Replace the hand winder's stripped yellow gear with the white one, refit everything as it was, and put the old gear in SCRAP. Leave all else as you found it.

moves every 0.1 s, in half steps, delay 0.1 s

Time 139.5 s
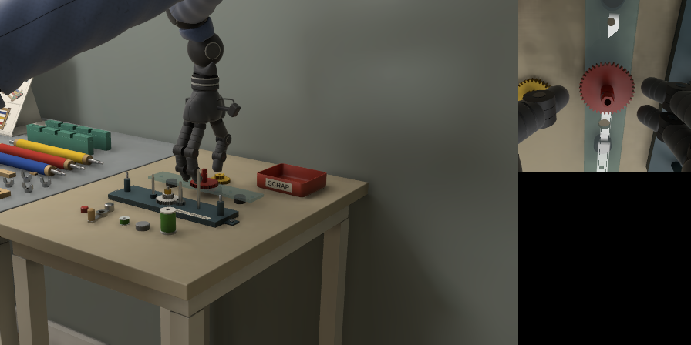C517 R470608624500600500445500416069t500453676i515545678m485545678e487486521

hold
R498502499
R498510499
R498518499
R498522499
R498522499500498500500
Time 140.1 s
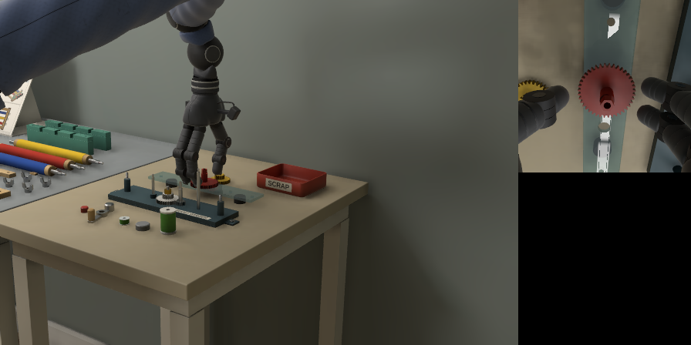C517 R471611624500600500445500416069t500453676i515545678m485545678e488488522

R497516500
R497506500
Rt500504500i500496500m500496500
R498498499501502498500t500506500i500495500m500495500
Rt500503500i500497500m500497500
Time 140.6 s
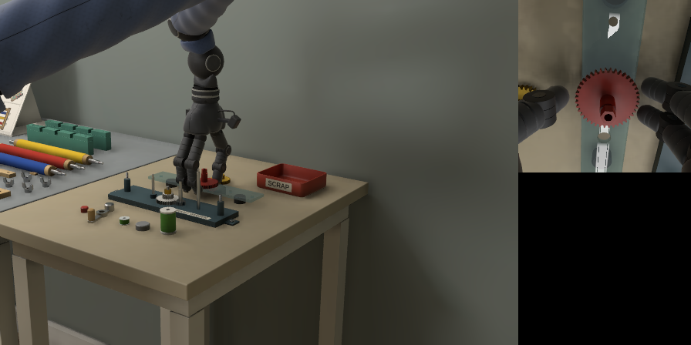C517 R471614624500600500446500416066t500455676i515544678m485544678e488489522

Rt500502500i500497500m500497500
Rt500505500i500495500m500495500
Ri500495500
R496496499t500505500i500495500m500495500
R496494499t500503499i500498499m500498499
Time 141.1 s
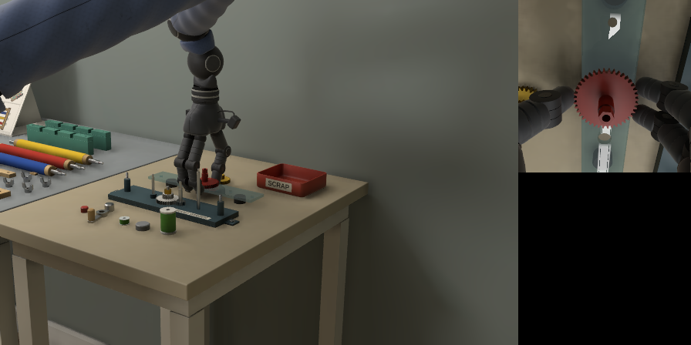C517 R471614624500600500445500416057t500460677i515539678m485539678e488489522

R497486500t500507499i500495499m500495499
R497476500t500510498i500493498m500493498
R491464495
R481456489t500510498i500491499m500491499e491476492
R458452475m500492499e490470484
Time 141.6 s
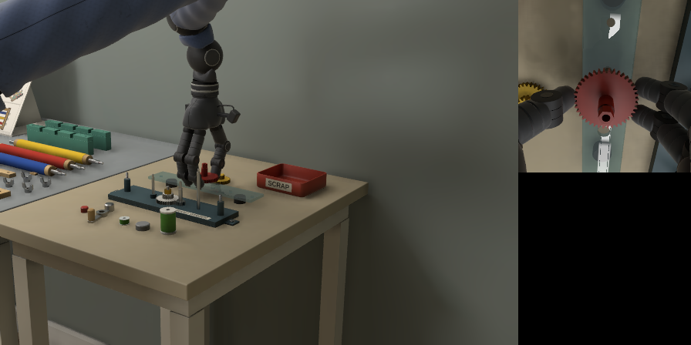C517 R470609623500600500445501416055t500460677i515538678m485538678e487485520

R436450461500498500500e495470475
R421454447499496502500e499474470
R417464444e501478472
R423482449499498502500e501488480
R438496459
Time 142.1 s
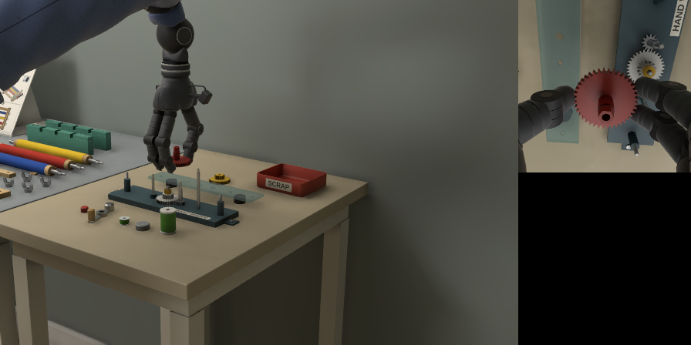C517 R452598611500600501447501415055t500460677i515538678m485538678e486478512

R460508476
R481514489
R493514496
R496508499
R496502499
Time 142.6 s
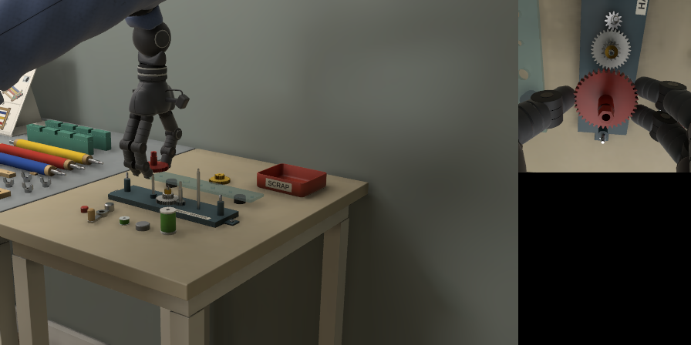C517 R445601607500600500447500415055t500460677i515538678m485538678e487479512

hold
hold
hold
R497502497498494499500
R497508497498490496500
R496512499
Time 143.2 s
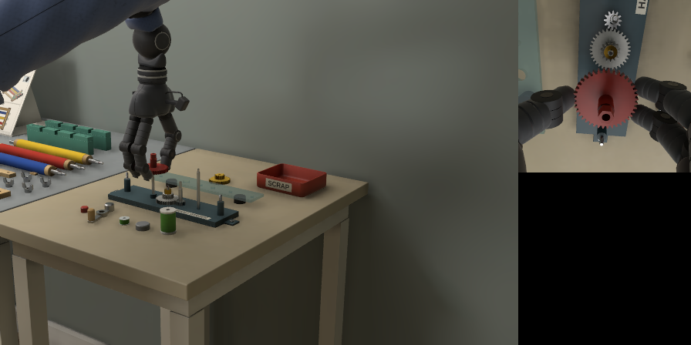C517 R445602606500600500450500414055t500460677i515538678m485538678e487479513

R496512499
R496508499
R494506498
R497502497
R501500498
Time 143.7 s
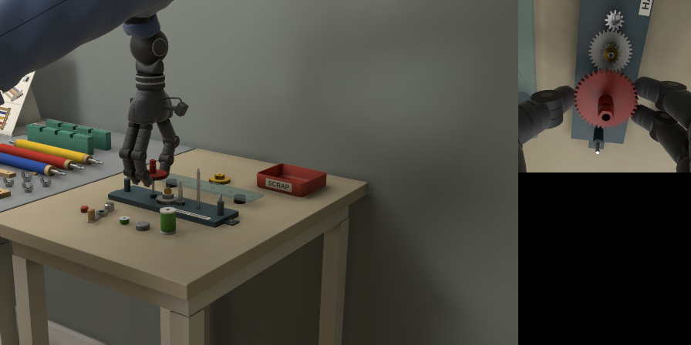C517 R444605606501600499451500413054t500460677i515538678m485537678e487480514

R502498501
R499500504
R497502503
R497502500
R497500497
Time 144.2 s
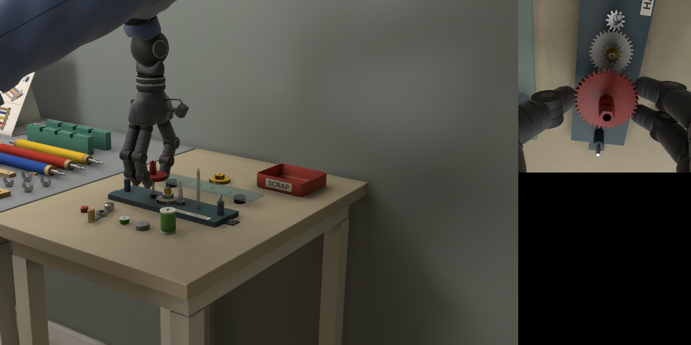C517 R445606606501600499451500413054t500461676i515538678m485538678e487481515

hold
hold
R497504500
R497512500
R497522500
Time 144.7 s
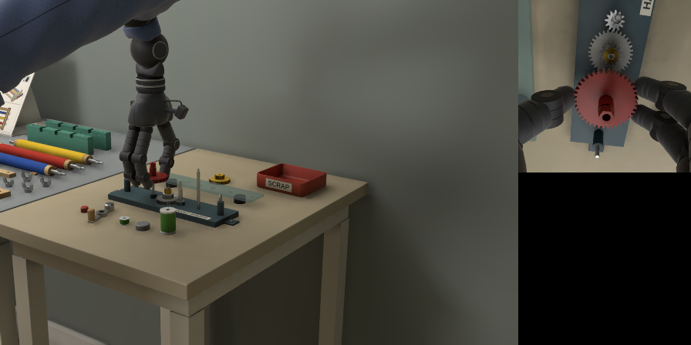C517 R445607606501600499451500413054t500461676i515538678m485538678e488482515

R497528500e506516508
R497524500
R497514500
R498506499
hold
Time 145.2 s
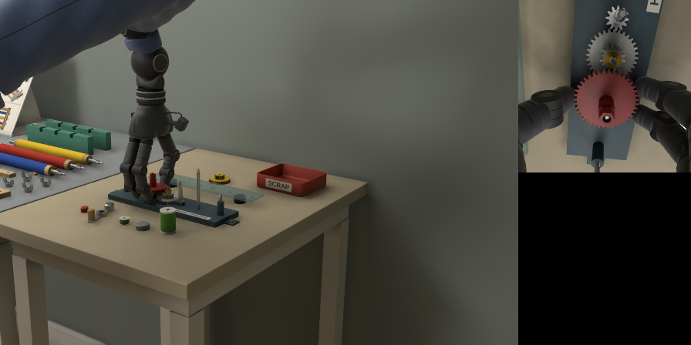C517 R445612606501600499451500413054t500461676i515538678m485538678e488484517

hold
R498498499
R498494499
R497490500
R497488500
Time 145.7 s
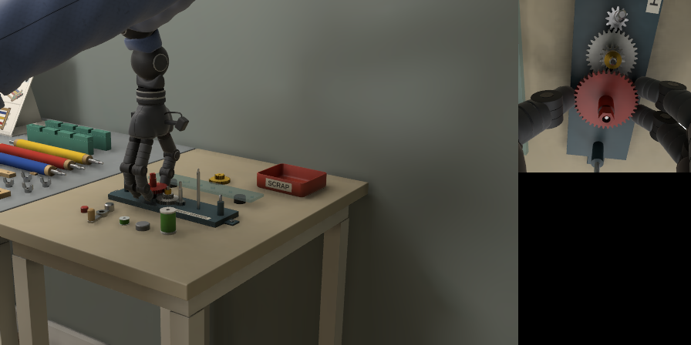C517 R445612606501600499451500413054t500461676i515538678m485538678e488484517

hold
hold
hold
R497500500
R497504500
R497508500
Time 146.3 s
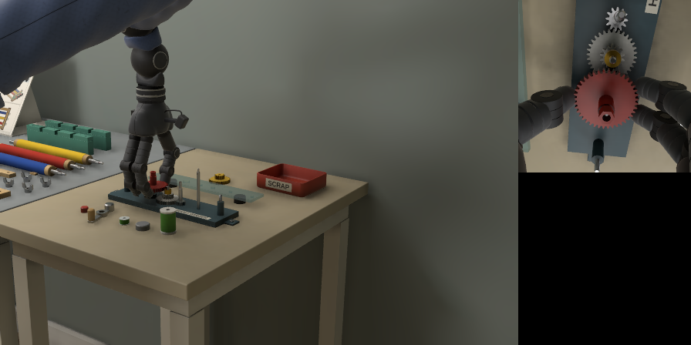C517 R445611606501600499451500413054t500461676i515538678m485538678e488484517

R497508500
R497504500
hold
hold
R498498499
R498494499
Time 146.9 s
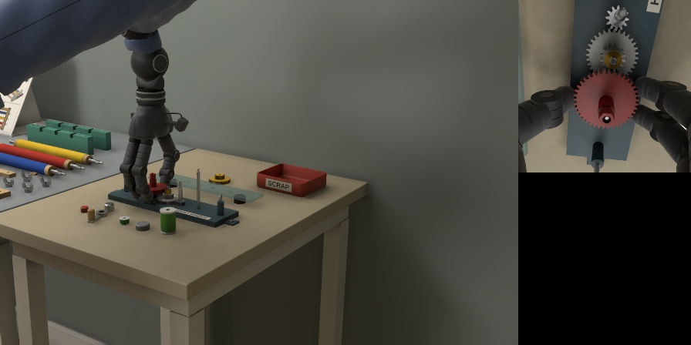C517 R445612606501600499451500413054t500461676i515538678m485538678e488485517

R497492500
R497490500
R497490500502500501500
hold
hold
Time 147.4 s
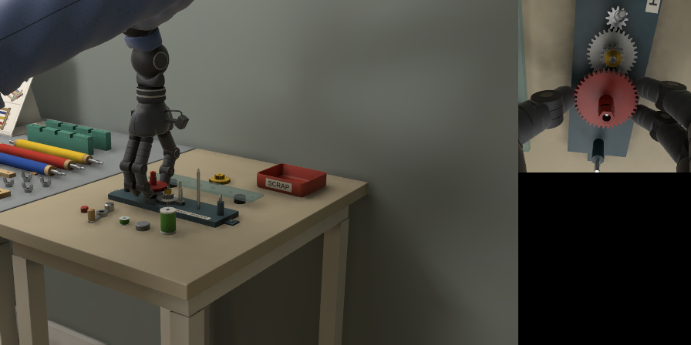C517 R445611606501600500451500413054t500461676i515538678m485538678e489484516

hold
R496500499
R496502499499500502500
R497502500
R497500500
R497500500
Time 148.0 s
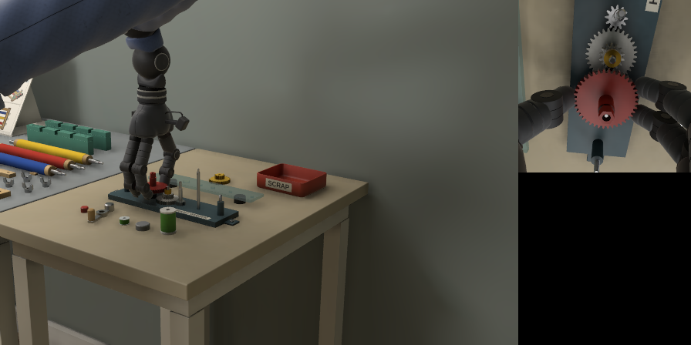C517 R445612606500600499451499413054t500461676i515538678m485538678e489485516

hold
R497500500500494500500
R497498500501488498500
hold
R497498500500496500500
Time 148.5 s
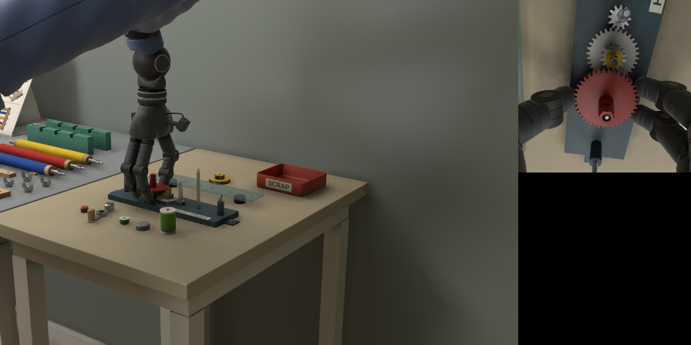C517 R445612606500600500456500410054t500461676i515538678m485538678e489485516

R497500500500502500500
R497500500500510500500
R497498500500514500500e500502500
R497496500500514500500
R496496499500512500500
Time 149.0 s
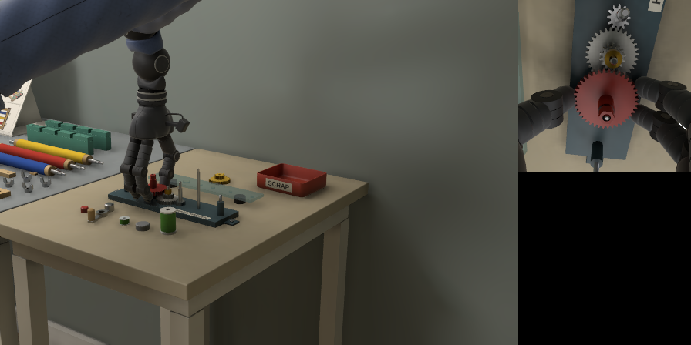C517 R445613606500600500450500413054t500461676i515538679m485538678e489485516

R497498497500510500500
R497498500500502500500
R497498500500494500500
R497498500500488500500
R497498500500486500500
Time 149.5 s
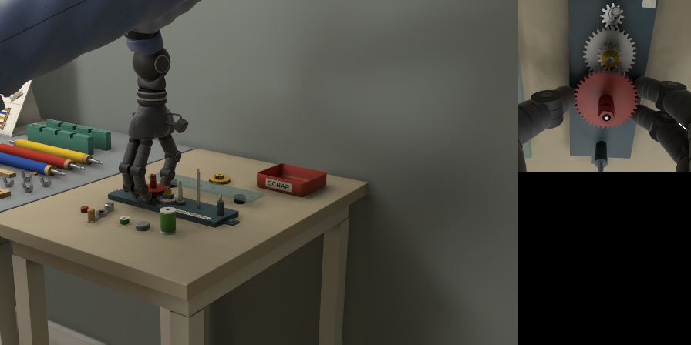C517 R445613606500600500448500415054t500461676i515538679m485538678e489485516

R497500500498494499500
R497502500
R497502500500502500500
hold
hold
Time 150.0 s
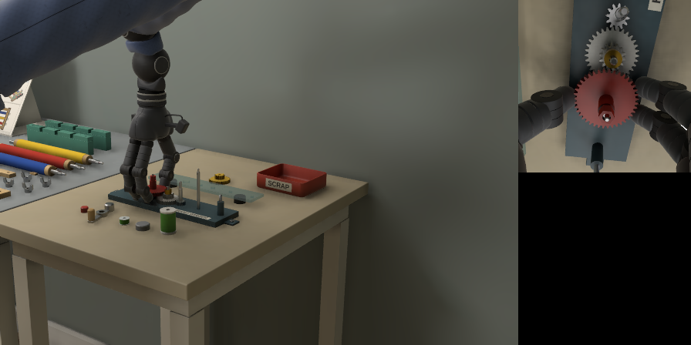C517 R445614606500600499451499413054t500461676i515538679m485538678e489486517

hold
R497500500
R497504500
hold
hold
Rt500505499i500496499m500497500
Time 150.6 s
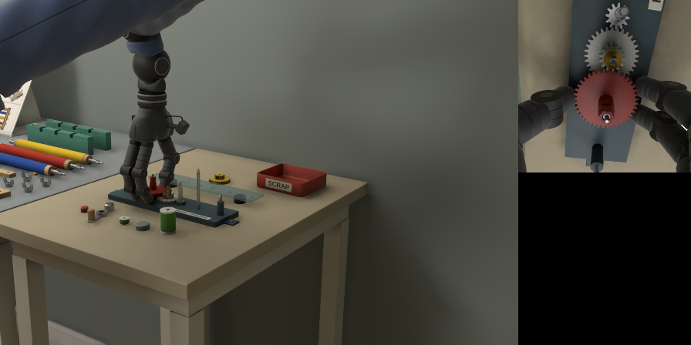C517 R444614606500600499451499413054t500461676i515538678m485538678e489486517

Rt500499500i500500501m500499500
Rt500498500i500501500m500501500
R497500497t500497500i500503500m500503500
R498490499t500497500i500504500m500504500
R497478500
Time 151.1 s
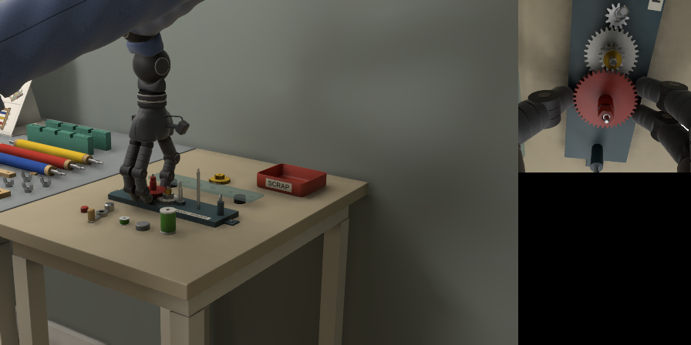C517 R445613606500600499451499413060t500457676i515540678m485540678e489486517

R497462500t500499500
R499452502
R509448508501502498500e491472486
R521450516
R540462530500504500500
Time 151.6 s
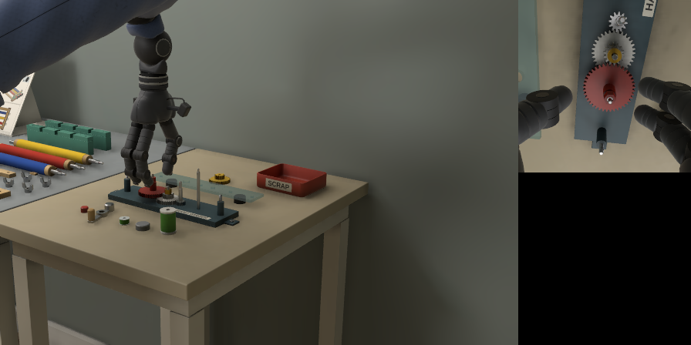C517 R447602608500600500450500413063t500456676i515542678m485542678e487479513

R558478543500504500500
R575500551500506500500
R578518554500506497500e499522531
R568536546500506497500e500526534
R551540536501504498500
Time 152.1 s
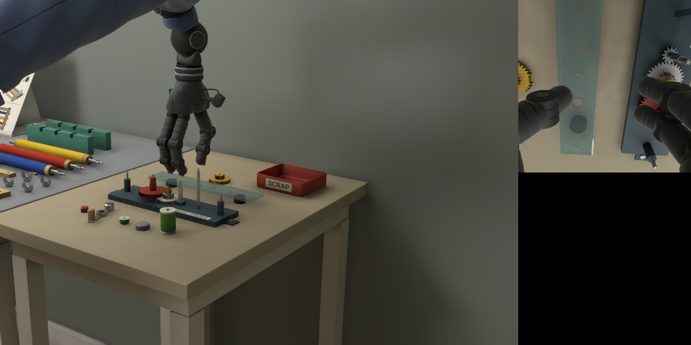C517 R466604621500600499446499416063t500456676i515542678m485542678e486483519

R530536521
R512526508
R500512503
hold
R497498500
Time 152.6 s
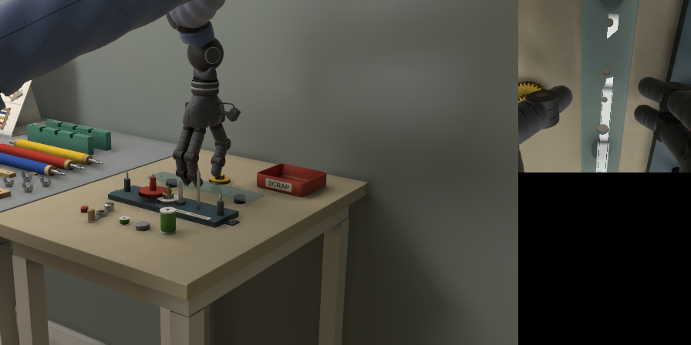C517 R470610623500600500446500416063t500456676i515542678m485542678e487487522

hold
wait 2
R497504500
R497510500
R496518499500498500500
R496522499
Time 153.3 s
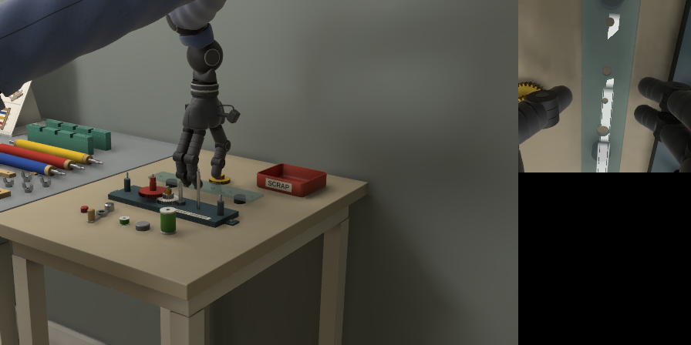C517 R470612623500600500446500416063t500456676i515542678m485542678e488488522

R497520500
R497514500
R497506500
Rt500504500i500496500m500496500
Rt500511500i500489500m500489500
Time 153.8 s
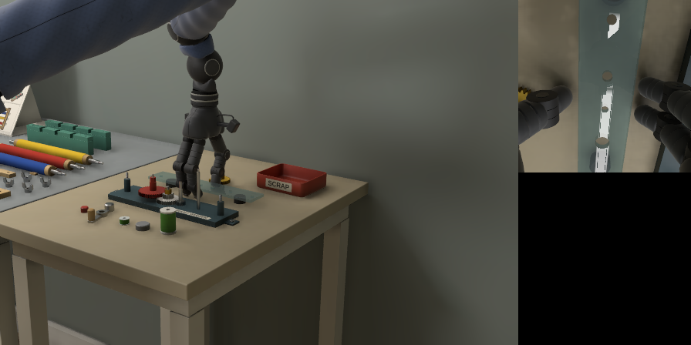C517 R470616624500600500446500416063t500456676i515542678m485542678e488491523

Rt500504500i500497500m500497500
Rt500502500i500498500m500498500
Rt500502500i500498500m500498500
Rt500508499i500493499m500493499
Rt500514497i500489498m500489498
